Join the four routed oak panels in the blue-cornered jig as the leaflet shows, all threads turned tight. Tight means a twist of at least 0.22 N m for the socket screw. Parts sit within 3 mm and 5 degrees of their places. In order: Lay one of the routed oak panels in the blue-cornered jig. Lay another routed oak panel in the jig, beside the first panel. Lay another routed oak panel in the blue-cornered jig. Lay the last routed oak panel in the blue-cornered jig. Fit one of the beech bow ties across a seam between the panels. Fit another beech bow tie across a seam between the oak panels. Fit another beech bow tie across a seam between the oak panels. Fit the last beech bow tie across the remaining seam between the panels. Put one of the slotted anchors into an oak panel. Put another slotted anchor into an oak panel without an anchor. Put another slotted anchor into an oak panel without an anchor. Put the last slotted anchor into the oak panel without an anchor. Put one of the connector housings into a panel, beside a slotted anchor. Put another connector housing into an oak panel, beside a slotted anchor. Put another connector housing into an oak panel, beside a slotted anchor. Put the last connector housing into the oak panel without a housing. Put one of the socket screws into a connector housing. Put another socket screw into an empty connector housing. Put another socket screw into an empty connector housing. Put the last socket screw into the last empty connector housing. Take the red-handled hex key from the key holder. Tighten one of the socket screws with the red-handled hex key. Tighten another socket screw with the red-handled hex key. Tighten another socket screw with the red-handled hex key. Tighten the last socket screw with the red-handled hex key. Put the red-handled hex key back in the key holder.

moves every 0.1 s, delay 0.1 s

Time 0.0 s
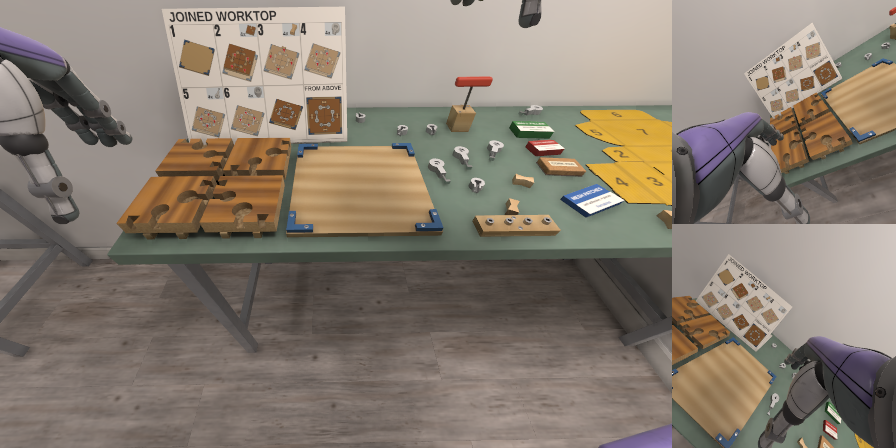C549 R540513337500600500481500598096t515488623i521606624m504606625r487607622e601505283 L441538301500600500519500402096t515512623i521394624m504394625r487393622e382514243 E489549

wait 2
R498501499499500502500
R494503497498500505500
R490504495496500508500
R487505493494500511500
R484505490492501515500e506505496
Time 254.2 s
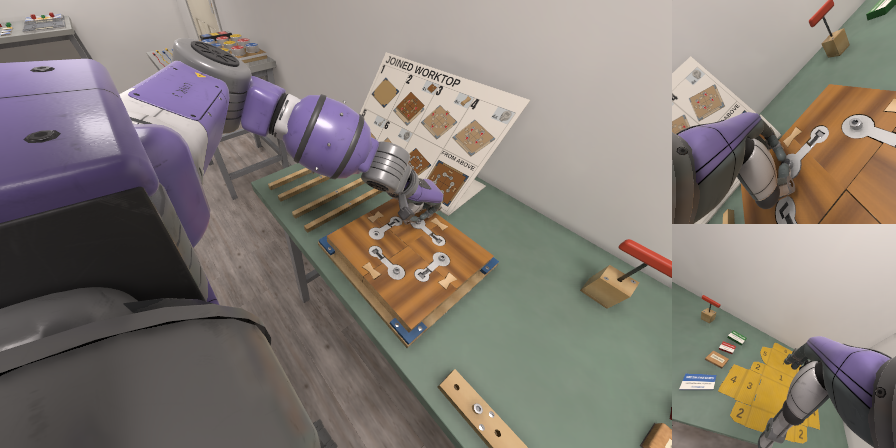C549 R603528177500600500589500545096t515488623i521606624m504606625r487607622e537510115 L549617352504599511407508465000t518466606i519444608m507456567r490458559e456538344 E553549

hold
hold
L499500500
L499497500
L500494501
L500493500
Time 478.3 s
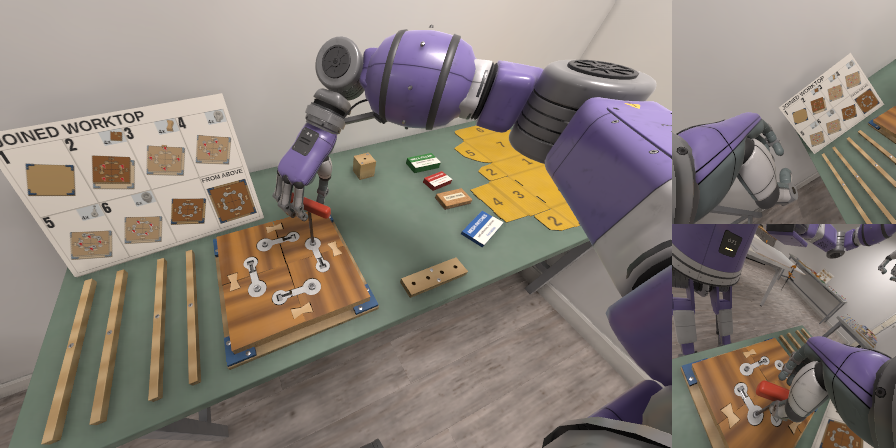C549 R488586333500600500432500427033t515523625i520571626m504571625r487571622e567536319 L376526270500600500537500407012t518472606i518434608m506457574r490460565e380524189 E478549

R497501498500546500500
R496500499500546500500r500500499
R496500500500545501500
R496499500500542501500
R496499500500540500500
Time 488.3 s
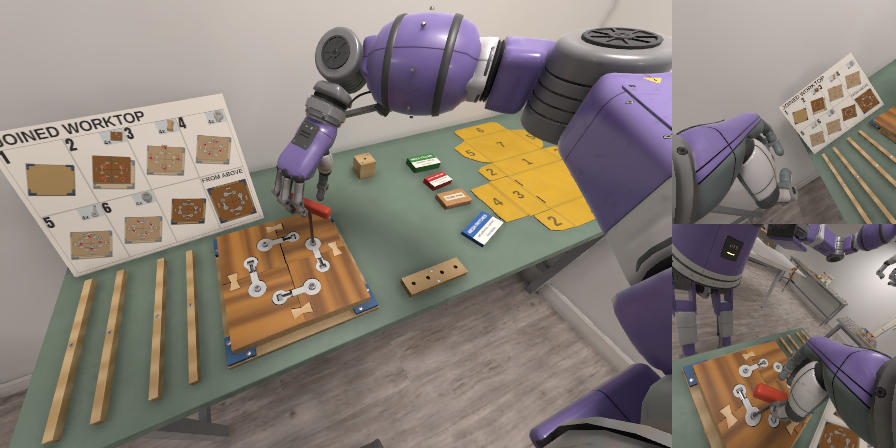C549 R489583333499600500436499423034t515522625i520571626m504571625r487572621e565530320 L376526270500600500537500407012t518472606i518434608m506457574r490460565e380524189 E478549

R498507499500521499500
R497503498500536500500
R497500498501544500500e533489488
R496499499501547501500
R496499499500542501500
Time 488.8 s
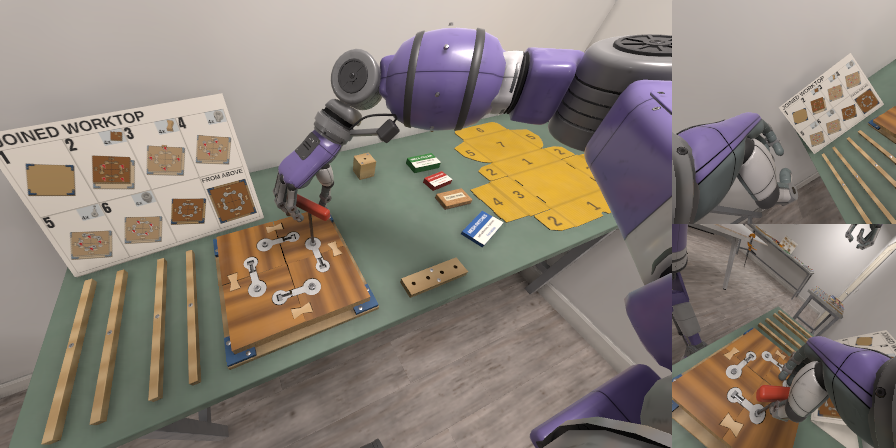C549 R488587333501600500412501452034t515522625i520571626m504571625r487572621e575529317 L376526270500600500537500407012t518472606i518434608m506457574r490460565e380524189 E478549

R496499500500539501500e512482493
R496499501500536501500
R496500500499537501500
R497501500499537500500
R497500502500540500500
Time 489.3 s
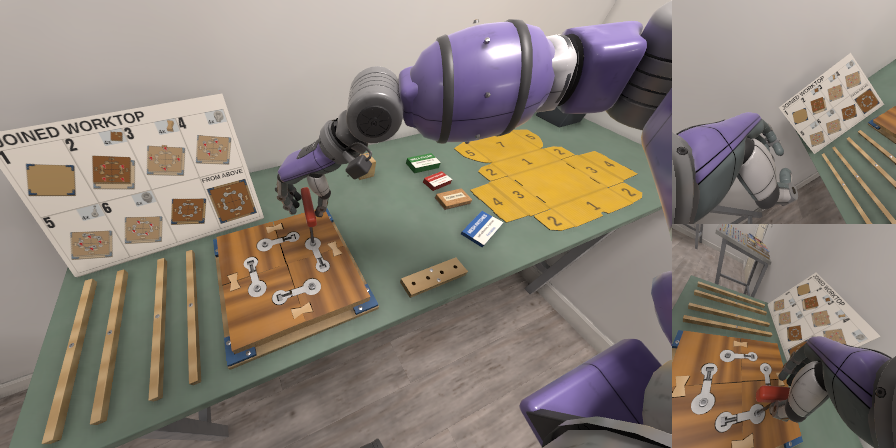C549 R486587333500600500405500531034t515522625i520571626m504571625r487572621e580521314 L376526270500600500537500407012t518472606i518434608m506457574r490460565e380524189 E478549

R496499504501544500500
R496499505500547500500
R497500505500550500500
R499500505501549500500e458501512
R499500505501549500500e454498510
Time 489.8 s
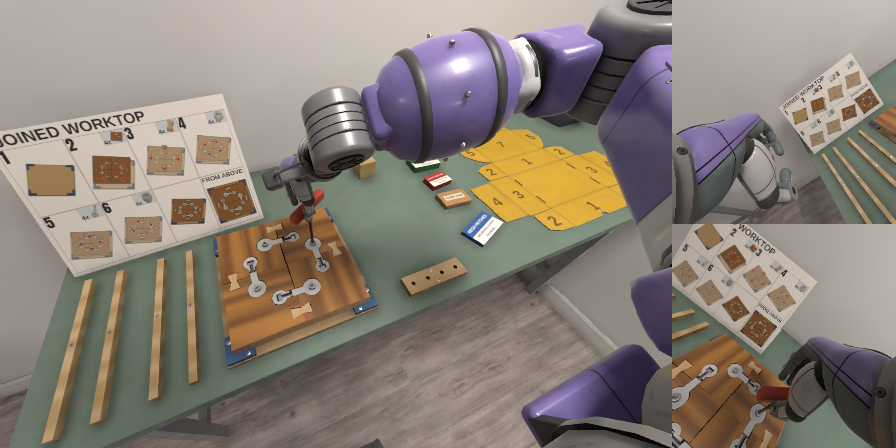C549 R484587335500600499459501591034t515522625i520571626m504571625r487572621e569522318 L376526270500600500537500407012t518472606i518434608m506457574r490460565e380524189 E478549

R500500505500550500500
R501501504499550499500
R502501503499549499500t500501500e457494501
R503501503499548499500e457476496
R503499503500544499500e461472493
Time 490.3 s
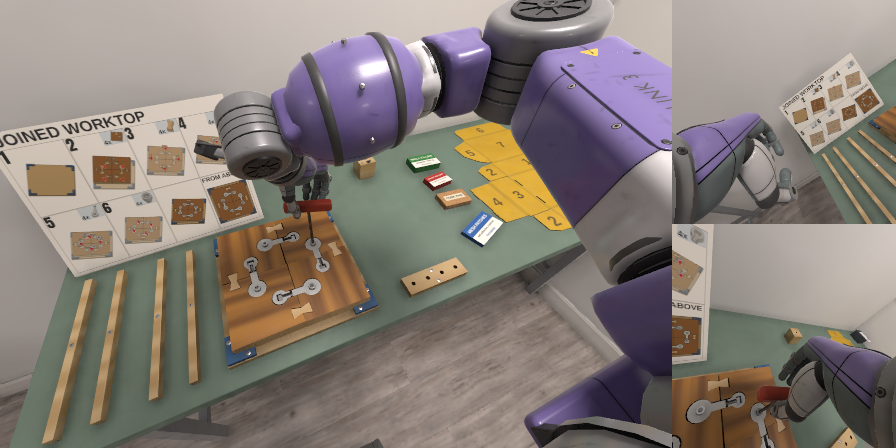C549 R484587337499600500547501588034t515522625i520571626m504571625r487572621e546522322 L376526270500600500537500407012t518472606i518434608m506457574r490460565e380524189 E478549

R503499502500535499500e473479493
R502499501500520500500
R501500500500508500500
hold
R500500500
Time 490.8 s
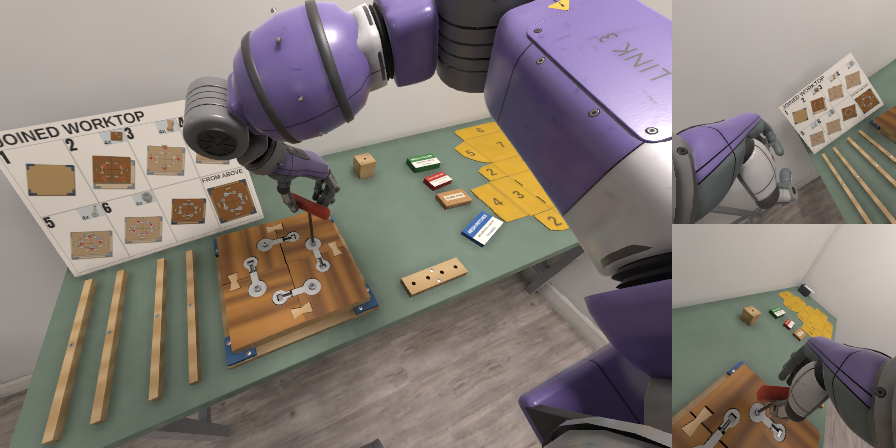C549 R486587338500600500585500552034t515523625i520571626m504571625r487572621e534514320 L376526270500600500537500407012t518472606i518434608m506457574r490460565e380524189 E478549

hold
hold
R499496500500488500500e504493499
R498492499500475500500e512485498
R498488498500464500500
R497486497500455500500
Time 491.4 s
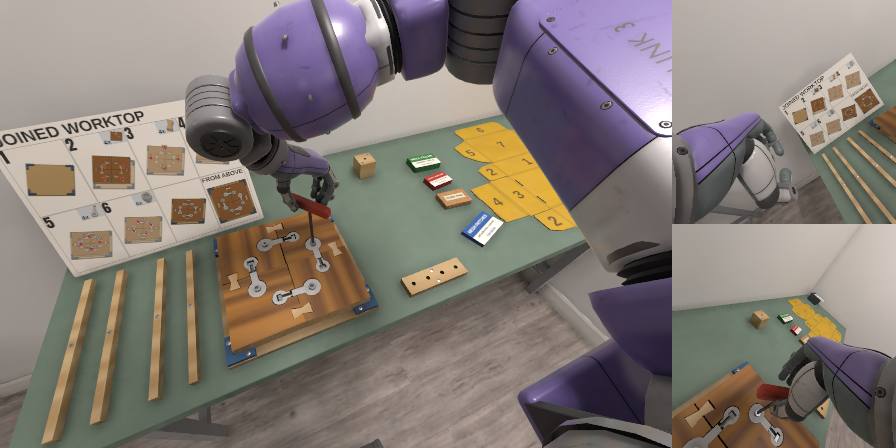C549 R485585338500600500575500566033t515523625i520571626m504571625r487572621e536511319 L376526270500600500537500407012t518472606i518434608m506457574r490460565e380524189 E478549

R497488496500452500500e537487498
R498492496500451500500e541490496
R499496496500452500500e545498496
R500499495500451500500e548505495
R502500495499451500500e547508492
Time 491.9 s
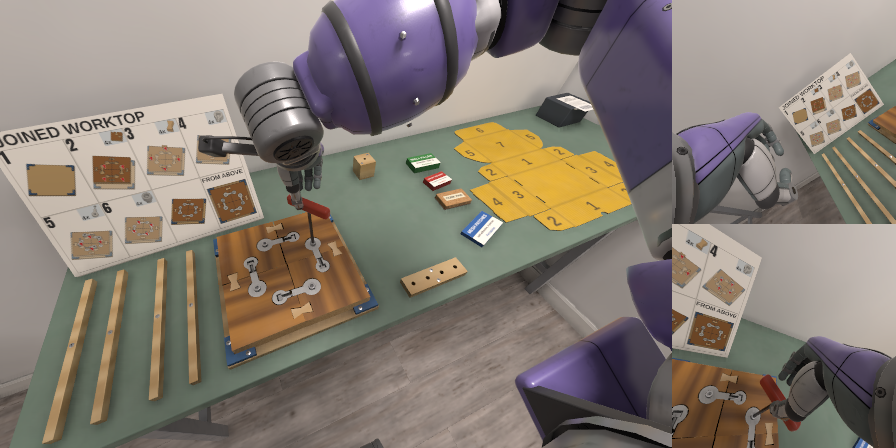C549 R484580336500600500495500600033t515523625i520571626m504571625r487572621e556506318 L376526270500600500537500407012t518472606i518434608m506457574r490460565e380524189 E478549

R502500496499451500500e544507490
R503500497500454501500e536505489
R503500497499456501500
R503501498499460500500
R502500500500464501500
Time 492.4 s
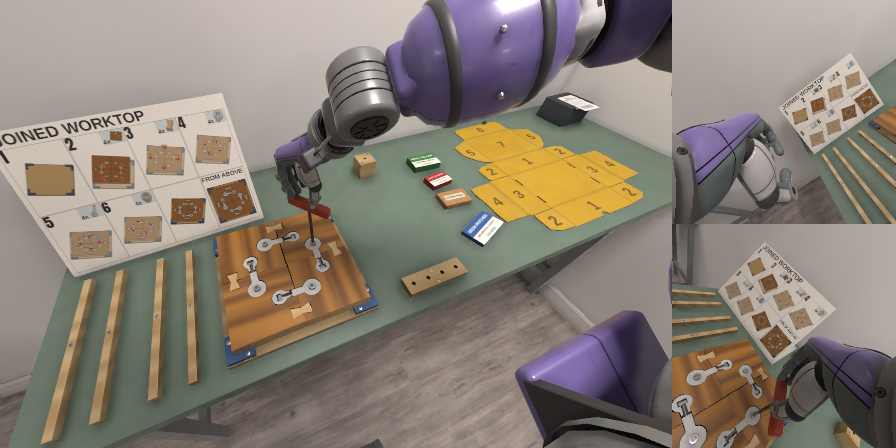C549 R485580333501600500420501559033t515523625i520571626m504571625r487572621e576508312 L376525270500600500537500407012t518472606i518434608m506457574r490460565e380524189 E478549

R502499500500466501500e510523502 Le500499500
R503500500500465500500e507539506
R505501500500462500500e502542507
R505501500500459500500e490534509
R504500501500455500500e479521511
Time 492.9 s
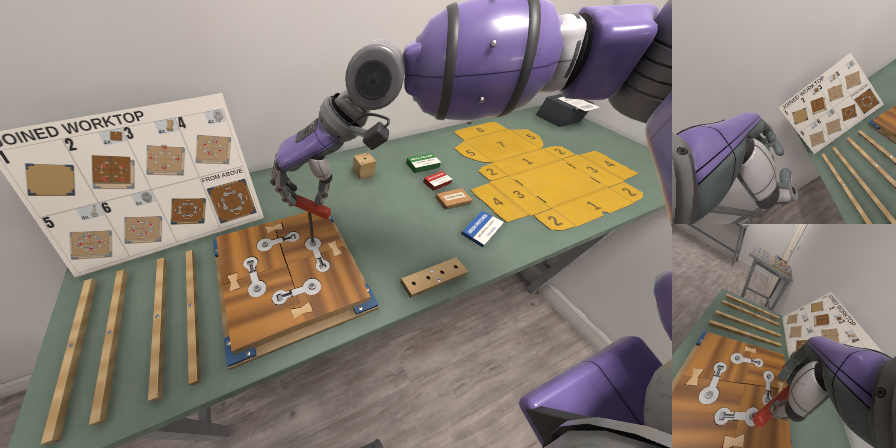C549 R486580333500600500400500496033t515523625i520571626m504571625r487572621e580522314 L376525270500600500537500407012t518472606i518434608m506457574r490460565e380524189 E478549

R503501501500455500500e472512512
R502503501500460500500
R502506501500468500500
R502510501500481500500
R501512501501491500500
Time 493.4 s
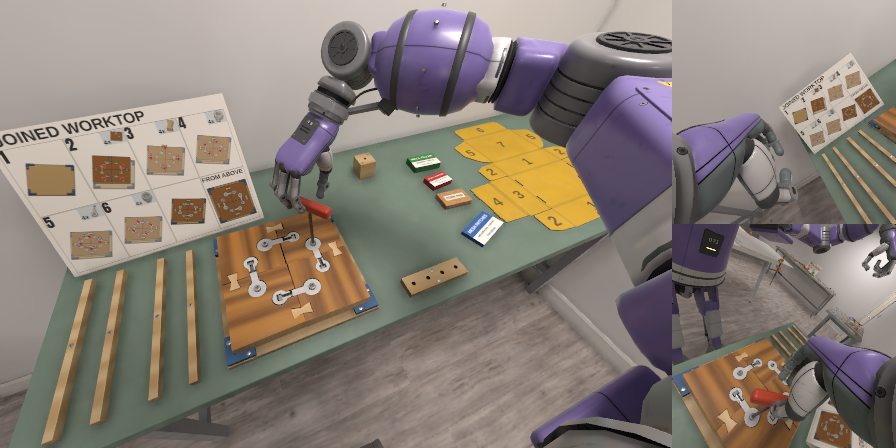C549 R488581333499600499430499429033t515523625i520571626m504571625r487572621e567530319 L376526270500600500537500407012t518472606i518434608m506457574r490460565e380524189 E478549

R500513500501497499500
R500510500500506499500e504500499
R498506499500523500500e518496495
R497502498501538500500e531494490
R497500498501545500500
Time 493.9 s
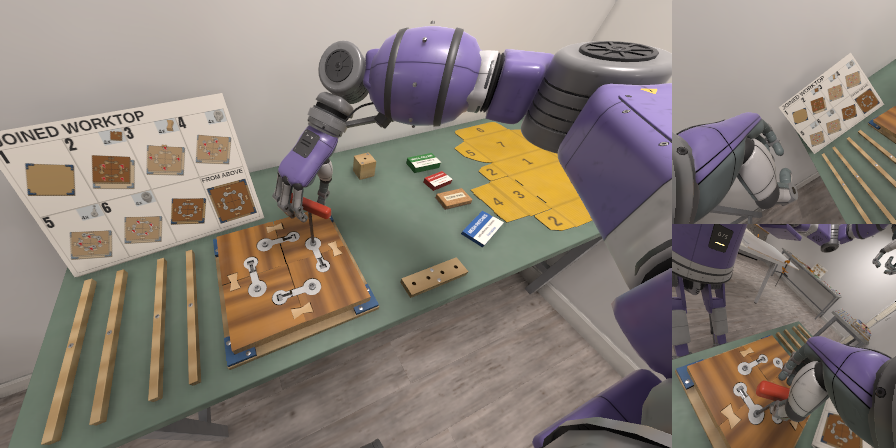C549 R488586333500600500425500434033t515523625i520571626m504571625r487572621e569531319 L376526270500600500537500407012t518472606i518434608m506457574r490460565e380524189 E478549

R496500499500546500500
R495499500500542501500e519484491
R496499500500539501500
R497499500500538501500
R497500500500537501500e499487499
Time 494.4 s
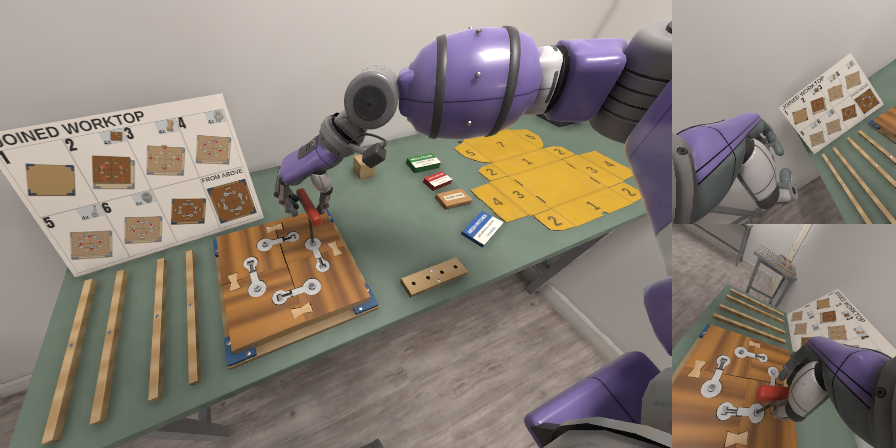C549 R486587333501600500400501508033t515523625i520571626m504571625r487572621e580525314 L376526270500600500537500407012t518472606i518434608m506457574r490460565e380524189 E478549

R497500501500536500500t500500499
R496500503500541500500
R496500504500545501500
R497500504500548501500e470499511
R498499505500549500500e461495512
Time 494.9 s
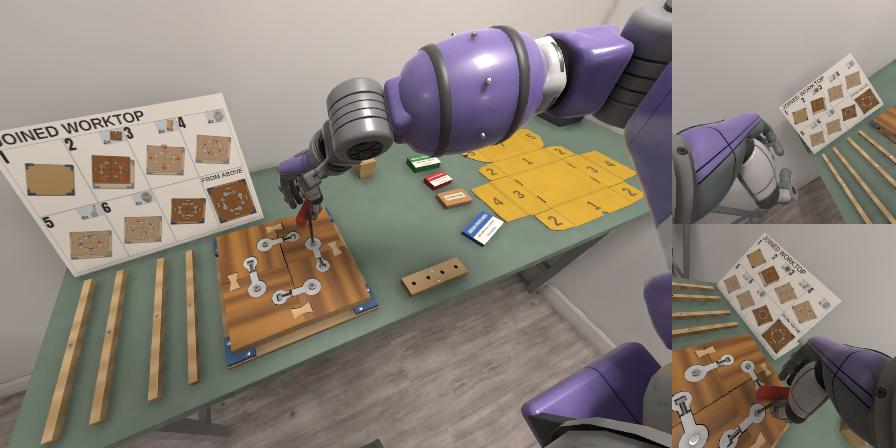C549 R485587334500600500432500573034t515523624i520571626m504571625r487572621e576522316 L376525270500600500537500407012t518472606i518434608m506457574r490460565e380524189 E478549

R498500505500550500500e455498512
R499502505500549499500e454504511
R500500505500549499500t501500501e454505508
R502500504500550499500e455502504
R502501503499551499500e457490500
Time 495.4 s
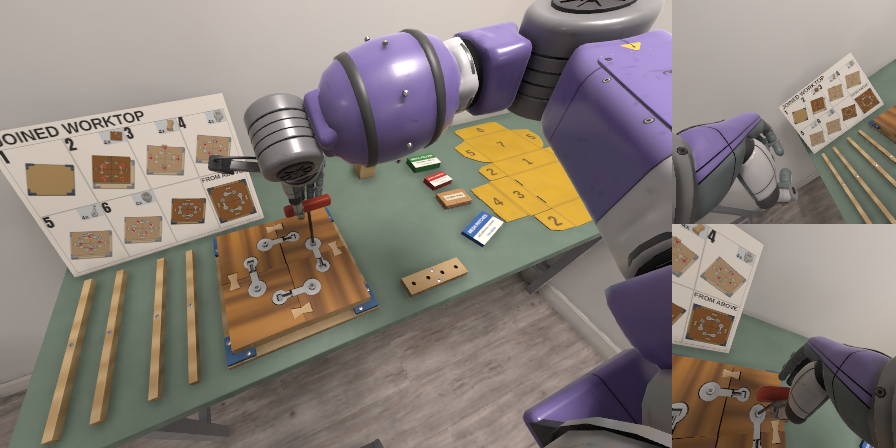C549 R484586336499600500516500599034t515522624i520571626m504571625r487572621e554522321 L376526270500600500537500407012t518472606i518434608m506457574r490460565e380524189 E478549

R503501503499549499500e457476495
R503500502500541499500e466479494
R502499502501532500500e477487495
R502500501500518500500
R501499500500507500500
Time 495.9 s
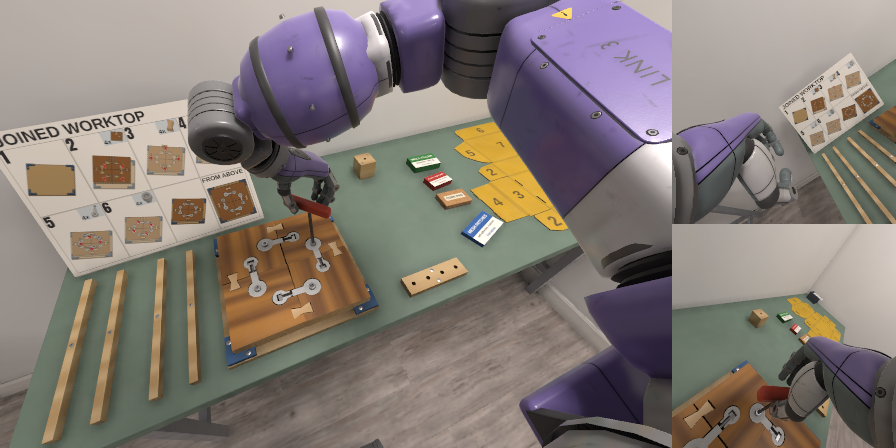C549 R486587338500600500582500557034t515522625i520571626m504571625r487572621e535515320 L376526270500600500537500407012t518472606i518434608m506457574r490460565e380524189 E478549

hold
hold
hold
R498497500499488500500e504493499
R497493499499475500500
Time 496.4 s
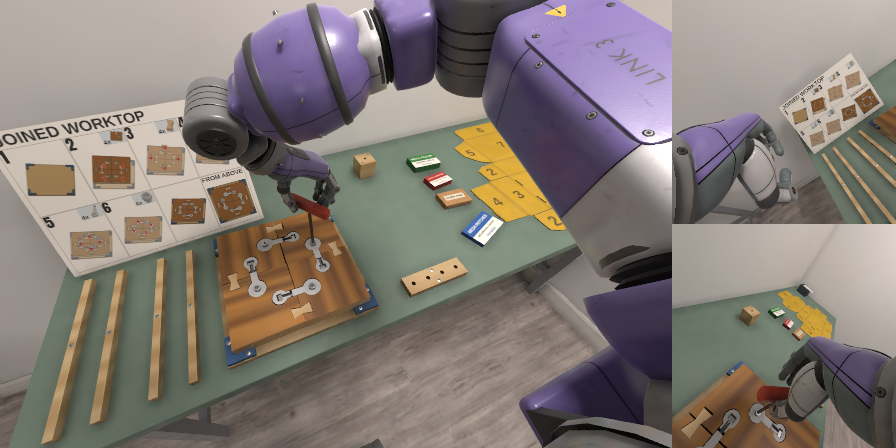C549 R486587338500600500585500553034t515522625i520571626m504571625r487572621e534515320 L376526270500600500537500407012t518472606i518434608m506457574r490460565e380524189 E478549

R497488498500463500500
R498486497500456500500e530484498
R498487496500451500500e538485497
R498491496500451500500e542491496
R499495496500451501500e545497495
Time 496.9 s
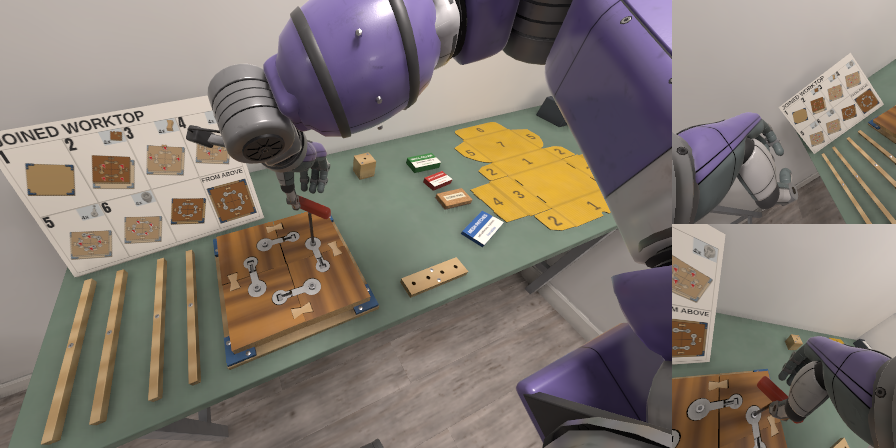C549 R484580336500600500524500597034t515522625i520571626m504571625r487572621e547507319 L376525270500600500537500407012t518472606i518434608m506457574r490460565e380524189 E478549

R500499495500450501500e549504494
R501500495499450500500e547508492
R502501496499452500500e542507490
R502501497500455501500e534507490
R503500497500457501500e525501490 Le500500499
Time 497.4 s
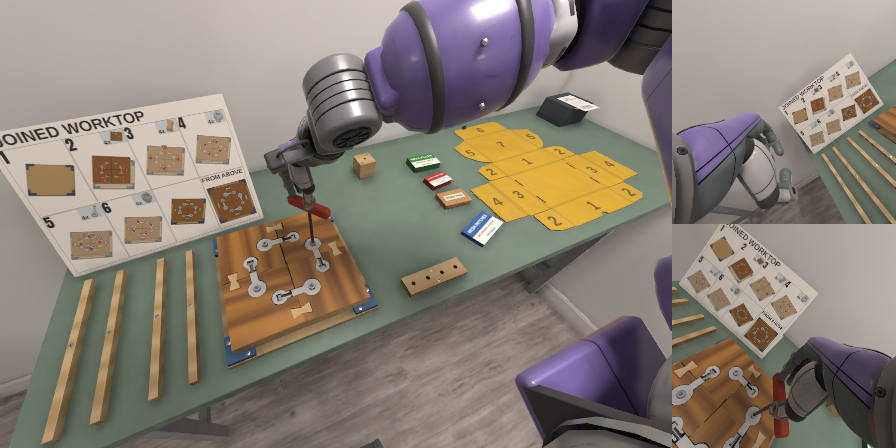C549 R484580334501600500436501577034t515522625i520571626m504571625r487572621e570509315 L376526270500600500537500407012t518472606i518434608m506457574r490460565e380524189 E478549

R504500498499461500500
R503500500499465500500
R502500501499467501500e509520501
R502500500500464501500e508536505
R504501500500461500500e503542507
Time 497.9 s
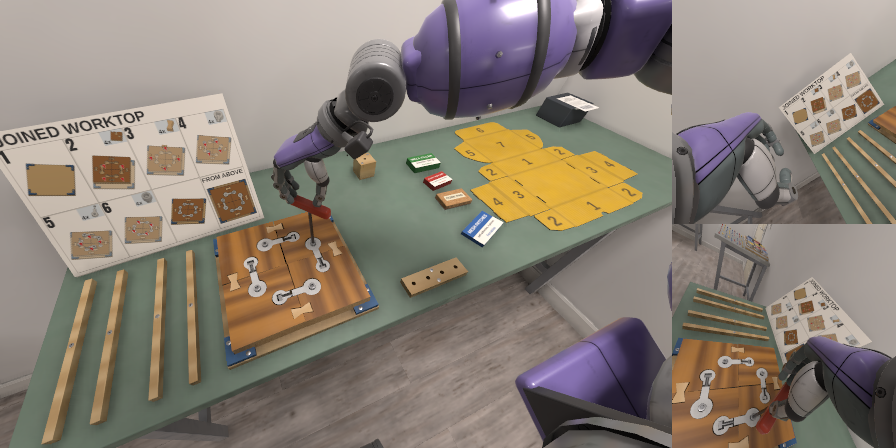C549 R486580333500600499402500518034t515522625i520571626m504571625r487572621e579512312 L376526270500600500537500407012t518472606i518434608m506457574r490460565e380524189 E478549

R505500501500460500500e492530508
R504501500500456500500e479518511
R503500500500453500500
R503503501500459500500
R503506502500468500500
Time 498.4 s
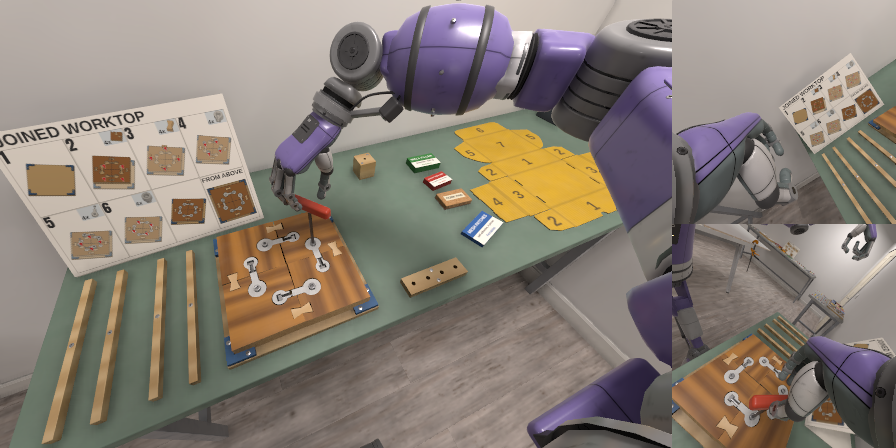C549 R488580333500600499418500443034t515522625i520571626m504571625r487572621e573527317 L376526270500600500537500407012t518472606i518434608m506457574r490460565e380524189 E478549

R502509501500479500500
R500512500500489500500
R500513500
R500511500501505499500e503501499
R499507499501521499500e518496495
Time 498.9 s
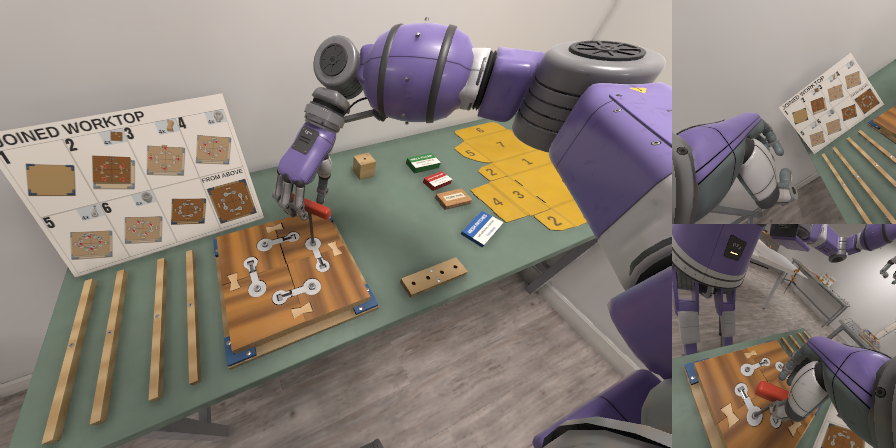C549 R488586333500600499436499423034t515522625i520571626m504571625r487572621e565532320 L376526270500600500537500407012t518472606i518434608m506457574r490460565e380524189 E478549

R497502499501536500500e529493491
R497501498500545500500
R496499499500547500500
R496500499500544501500e522484490
R495499500500540501500
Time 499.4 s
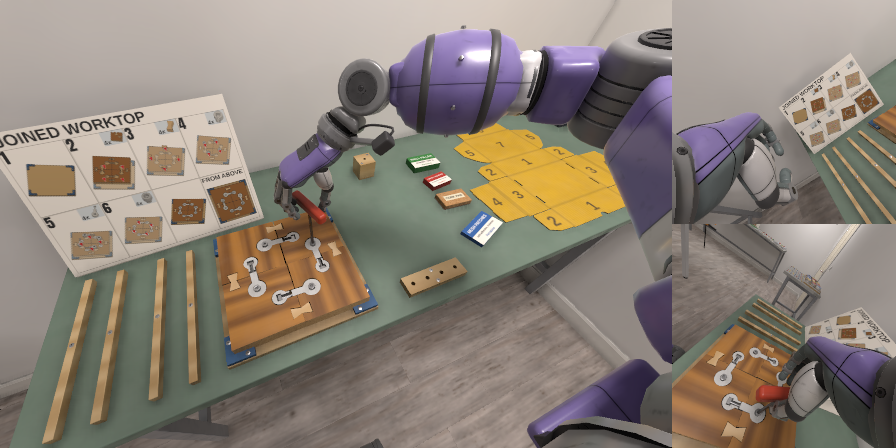C549 R487587333501600500401501484034t515522625i520571626m504571625r487572621e577528316 L376526270500600500537500407012t518472606i518434608m506457574r490460565e380524189 E478549

R496499500500538501500t499501499
R497500500500537500500
R497500501500537500500
R496500503500541500500
R496500504500545500500
